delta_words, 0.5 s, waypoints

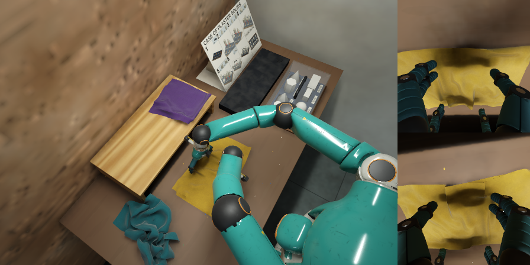R -33 1073 495, -7 100 2, 59 2 81, 99, tips 0 -59 145, 12 58 147, -12 57 147. L 76 1071 411, -4 100 4, -61 0 -79, 100, tips 0 59 146, 12 -58 147, -12 -58 147. Base. Camera 1121, -3 86 51, 100 4 0

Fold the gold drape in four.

R right 23 up 26 away 19 tipnear 1 cw 17 tipleft 1 open 1t500500500i500500499m500501500 L left 25 up 23 near 19 tipnear 1 cw 17 open 1t500500500i500500500m500500500 B500500500
